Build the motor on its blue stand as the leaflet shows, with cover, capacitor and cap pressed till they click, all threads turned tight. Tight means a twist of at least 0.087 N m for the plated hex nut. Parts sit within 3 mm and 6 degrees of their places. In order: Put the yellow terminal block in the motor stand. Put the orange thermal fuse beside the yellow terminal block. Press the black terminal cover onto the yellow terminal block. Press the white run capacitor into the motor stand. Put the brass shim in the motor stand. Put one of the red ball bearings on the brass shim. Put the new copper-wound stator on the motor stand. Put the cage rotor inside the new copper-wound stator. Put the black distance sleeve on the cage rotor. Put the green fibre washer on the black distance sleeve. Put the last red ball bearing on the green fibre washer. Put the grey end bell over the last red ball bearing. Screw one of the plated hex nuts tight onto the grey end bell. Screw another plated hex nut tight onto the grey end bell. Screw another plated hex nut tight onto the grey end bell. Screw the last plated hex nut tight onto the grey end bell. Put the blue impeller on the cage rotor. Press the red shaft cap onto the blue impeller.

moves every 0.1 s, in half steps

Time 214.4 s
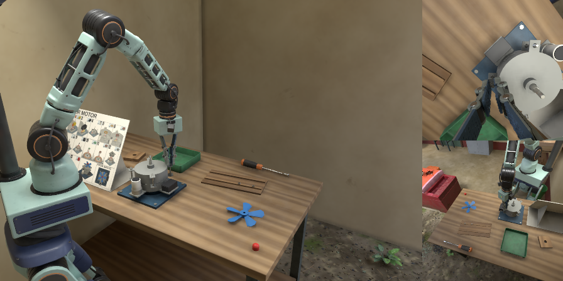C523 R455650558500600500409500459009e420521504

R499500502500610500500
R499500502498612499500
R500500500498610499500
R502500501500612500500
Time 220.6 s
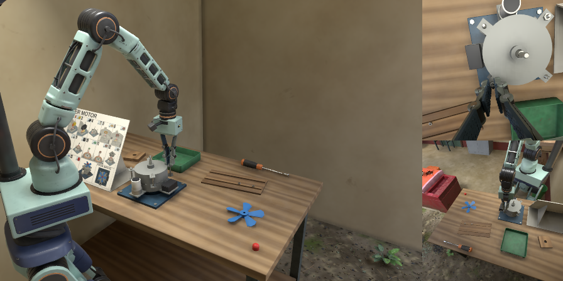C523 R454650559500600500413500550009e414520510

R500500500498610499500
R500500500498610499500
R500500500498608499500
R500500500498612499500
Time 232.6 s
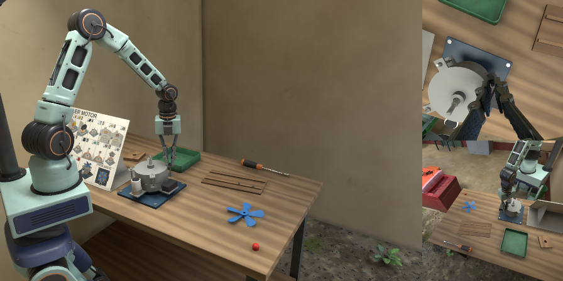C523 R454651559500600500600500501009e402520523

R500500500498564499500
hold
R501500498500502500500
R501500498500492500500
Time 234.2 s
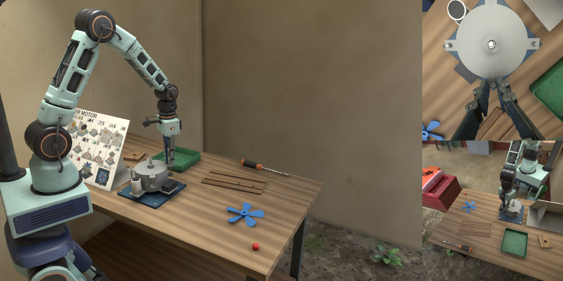C523 R455651559500600500445500583016e411519513

R500500500500392500500
R500500500500390500500
R500500500500390503500
R500500500500388503500
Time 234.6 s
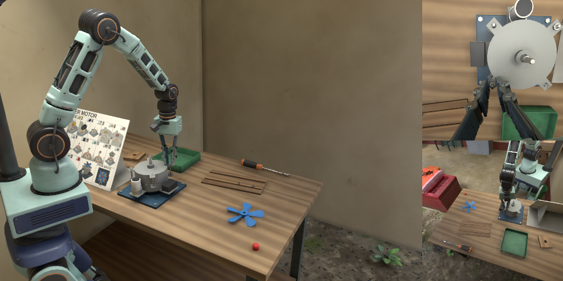C523 R455651559500600500401500515016e416520509

R500500500500388500500
R500500500500390500500
R500500500502390501500
R500500500502398501500
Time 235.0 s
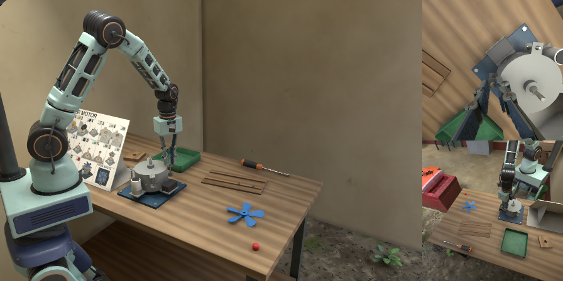C523 R455651559500600500422500437016e420521505

R500500500500436500500
R500500500500478500500
hold
R500500500500500500484
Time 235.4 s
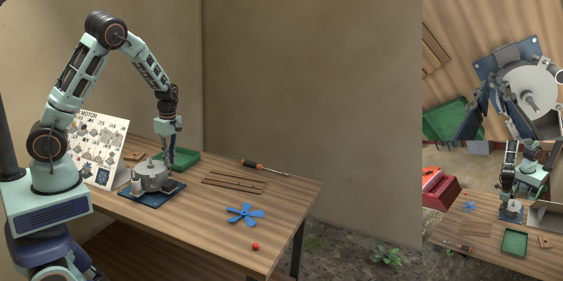C523 R455651559500600500436500423016e422522503

hold
hold
hold
hold
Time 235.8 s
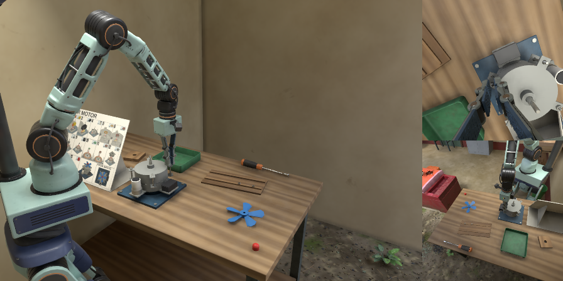C523 R454651559500600500436500423009e422522503

hold
hold
hold
R500500500500548500500
R500500500500594500500
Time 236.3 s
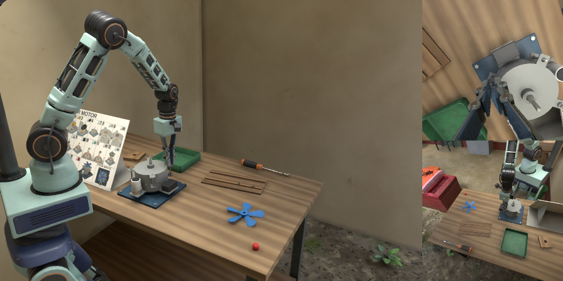C523 R454651559500600500432500426009e421521504

R500500500500610500500
R500500500498608499500
R500500500498608499500
R500500500498608499500
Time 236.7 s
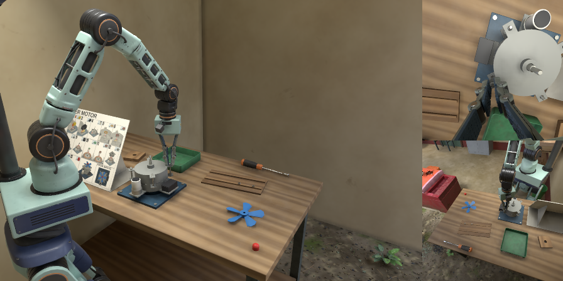C523 R454651559500600500400500510009e416520508

R500500500498610499500
R500500500498610499500
R500500500498610499500e485498514
R500500500498610499500
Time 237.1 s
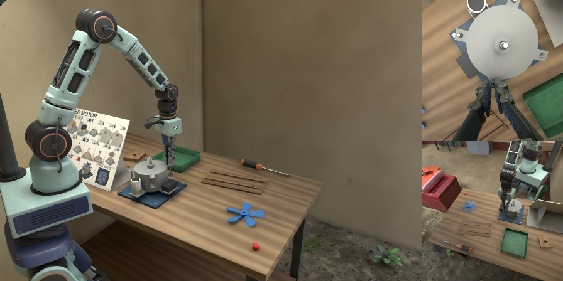C523 R454651559500600500440500580009e412520512

R500500500498612499500
R500500500498612499500
R500500500498610499500
R500500500500608497500
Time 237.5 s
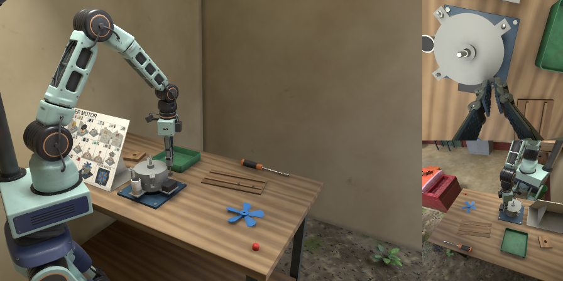C523 R454651559500600500510500599009e408520517

R500500500500602497500
R500500500498592499500
R500500500500578500500
R500500500500564500500
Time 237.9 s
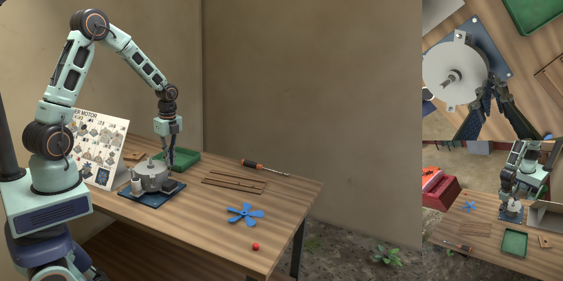C523 R454651559500600500579500562009e404520520

R500500500500552500500
R500500500498540499500
R500500500498530499500
R500500500500520500500
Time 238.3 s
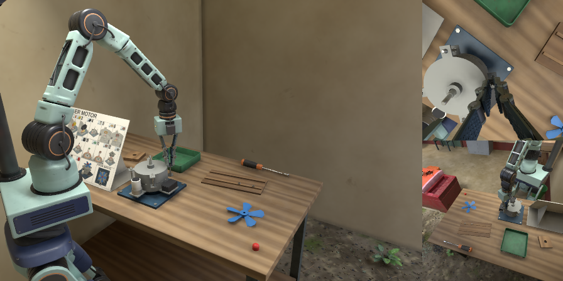C523 R454651559500600499594500534009e403520522

R500500500500512500500
hold
hold
R500500500500502500511
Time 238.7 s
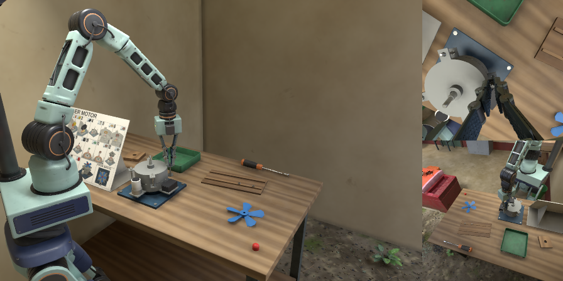C523 R454651559500600499596500530009e403520523

hold
hold
R500500500
hold
hold
